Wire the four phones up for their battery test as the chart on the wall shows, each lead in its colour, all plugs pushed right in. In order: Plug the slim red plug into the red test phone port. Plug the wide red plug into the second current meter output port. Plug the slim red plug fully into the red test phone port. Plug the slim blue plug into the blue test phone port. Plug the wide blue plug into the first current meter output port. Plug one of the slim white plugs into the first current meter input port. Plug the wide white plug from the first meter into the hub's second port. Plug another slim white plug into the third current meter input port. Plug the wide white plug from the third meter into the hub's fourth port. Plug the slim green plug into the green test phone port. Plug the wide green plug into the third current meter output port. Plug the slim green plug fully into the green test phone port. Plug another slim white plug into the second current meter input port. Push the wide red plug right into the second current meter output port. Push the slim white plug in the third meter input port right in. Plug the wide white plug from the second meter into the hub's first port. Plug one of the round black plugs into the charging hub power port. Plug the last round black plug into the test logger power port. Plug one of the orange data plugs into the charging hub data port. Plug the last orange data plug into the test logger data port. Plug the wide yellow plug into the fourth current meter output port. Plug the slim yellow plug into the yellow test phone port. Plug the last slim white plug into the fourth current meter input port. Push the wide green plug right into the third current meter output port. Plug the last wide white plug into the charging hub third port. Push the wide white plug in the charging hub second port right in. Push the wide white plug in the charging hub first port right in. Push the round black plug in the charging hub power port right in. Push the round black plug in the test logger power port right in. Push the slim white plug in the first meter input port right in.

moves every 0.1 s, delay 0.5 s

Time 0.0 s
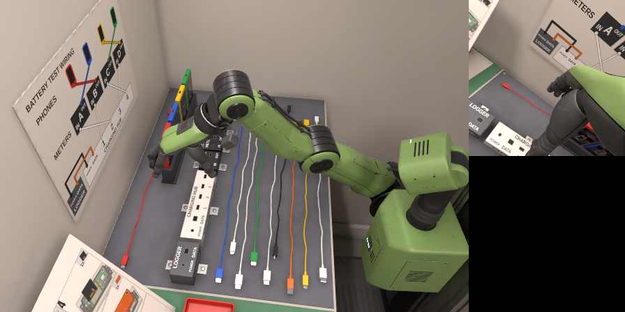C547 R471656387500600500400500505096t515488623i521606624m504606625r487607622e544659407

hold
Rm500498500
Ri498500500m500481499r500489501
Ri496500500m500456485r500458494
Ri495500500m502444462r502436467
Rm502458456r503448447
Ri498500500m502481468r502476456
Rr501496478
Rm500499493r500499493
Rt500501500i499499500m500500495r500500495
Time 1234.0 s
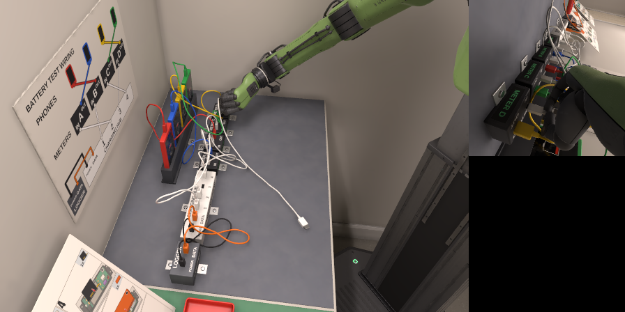C547 R485693488409540512486499401000t514539605i520553609m506545563r490542556e570617480

hold
R502505503500500499500r500501500
R501503502t504507497i501491494m500500502r500500502
R501502502t504500500i500499497m500499507r500499505
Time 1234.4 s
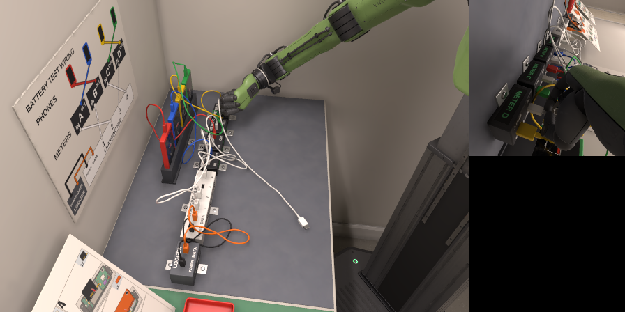C547 R485693488410540513485499401000t514539605i520554609m506545563r490542556e569618479

R502500501500499500500t503496501i499505498m500498508r500497509
R505499500500498500500t503495501i499506499m500500506
R507497500500497499500t501495501i499506499m500500506r500499505
R511496499500496499500i499503500m500500502
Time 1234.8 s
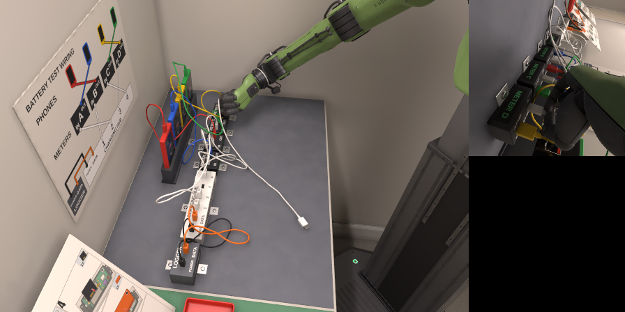C547 R485693488410541513485499401000t514539605i520554609m506545563r490543556e569618479

R513496498500495499500t500499500m500500502
R510498498i500499500m500500501
hold
hold
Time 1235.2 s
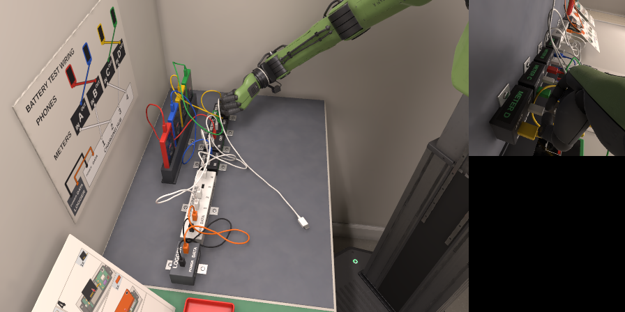C547 R486693488410542511487499401000t517536606i519559608m506543571r490540565e570617480

hold
R499500490500499499500
R497500481501498499500
R494500478
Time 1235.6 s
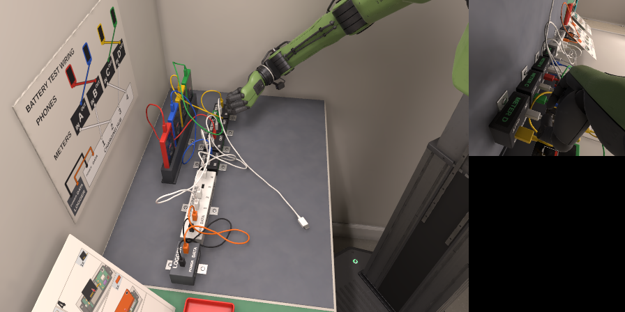C547 R490692487410543507492499400003t518534606i518560607m506543574r490540566e573615483

R493500480501499499500
R496500488501500499500
R499499496
hold
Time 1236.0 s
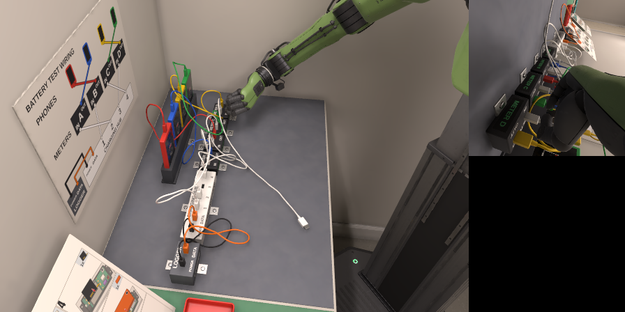C547 R490693485410544506493499400002t518534606i518560607m506543574r490540566e573615483

hold
R498500499
R495500499501501501500
R493500499501502501500
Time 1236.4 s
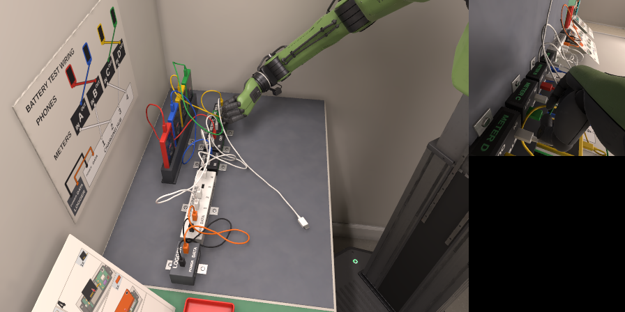C547 R488693478411544505494501400002t518534606i518560607m506543574r490540566e574614484

R494501500500502501500
R495501501500502501500
R497501500
R498500500
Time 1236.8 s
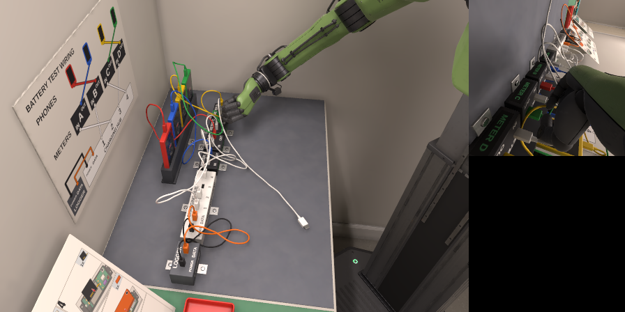C547 R487693478410544506494501400002t518534606i518560607m506543574r490540566e574614484

hold
Ri500500501
hold
Rt500501500
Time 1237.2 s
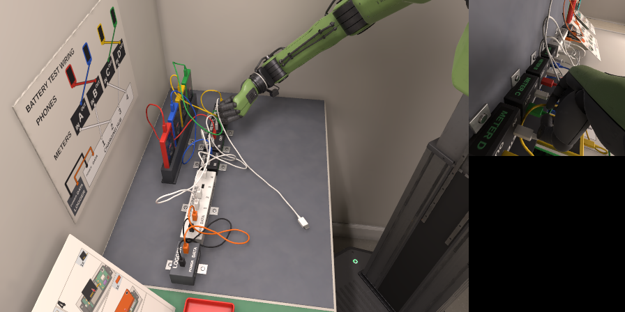C547 R485693478410543508492502400002t518534606i518560607m506543574r490540566e573615483

hold
Rt500504500i500495500
Rt500504500
Ri501495500
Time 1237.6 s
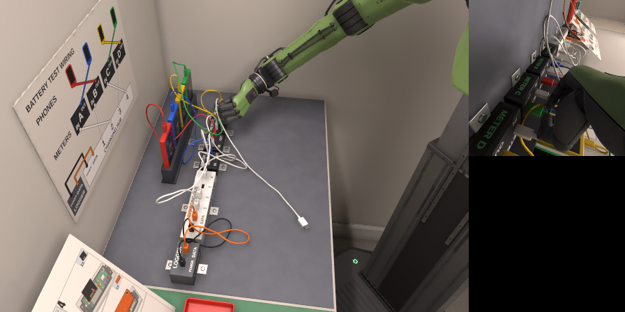C547 R484693478410543509491502400002t518534606i518560608m506543574r490540566e573615482

Rt500502500i501494499
hold
Rt500497500i501495499
Rt500501498i500497498
Rt501506497i501493496m500500498r500500498
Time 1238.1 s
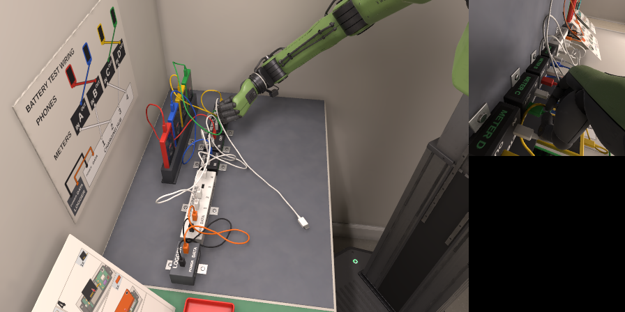C547 R484693478410543509491502400000t518537606i518556608m506543574r490540566e573615482

Rt501511494i502490493m500500497r500500497
Rt501512494m500500497
Rm500500497r500500497
R500501500m500500497r500500497
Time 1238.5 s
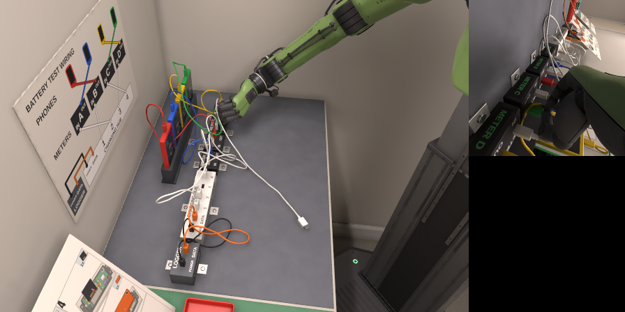C547 R484693478410543508491502400000t518537606i519553608m506543574r490540566e573615482

R499502500500501501500m500500497
Rm500500497r500500497
R500503500
R500504501500501500500i502489493m500500497r500501497
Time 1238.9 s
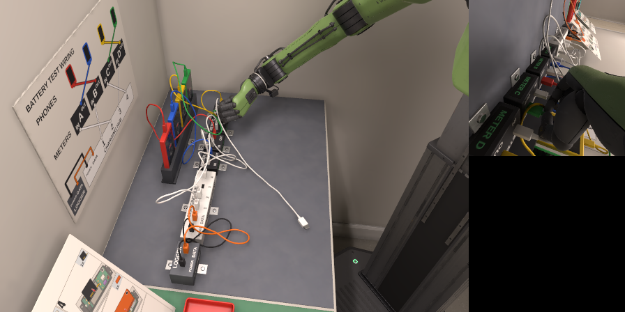C547 R484693478410543509491502400000t517537606i519553608m507543571r490540563e573615482

R500505502
R501505503501502500500m500500497r500501498
R501507503
R501507504
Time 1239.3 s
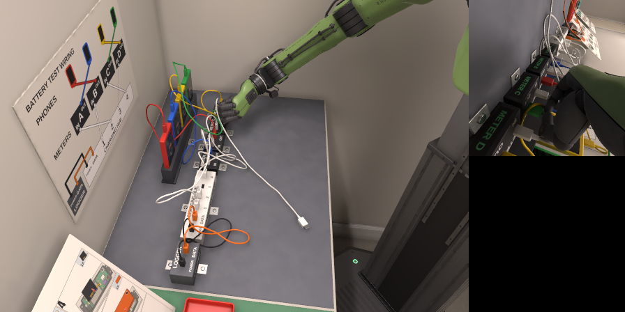C547 R484693478410542509491502400000t517537606i519553608m507543568r490540560e573616482

Rm500501499r500501499
R501507504
hold
hold
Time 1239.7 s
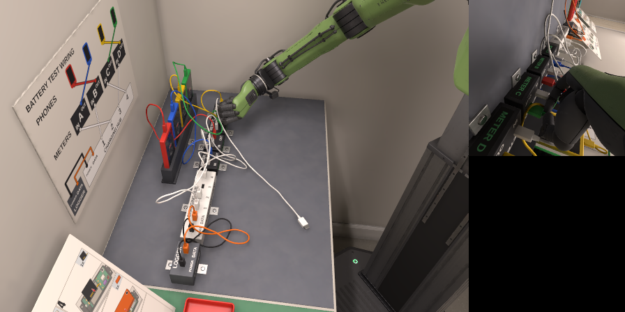C547 R484693478409541510490502401000t516537606i520552608m507543564r490541557e573617481

R500505503t503511494i501491494r500500501
R500503502500500499500t503505497i500497497m500500504r500499504
R500502501t502499499i499505500m500499509r500497507
R501500500500499499500t502497500i499507500m500500508r500497507
R504499500500498499500t502496501i499507502r500499506
R507497498499497499500t500497501i498506502m500500502
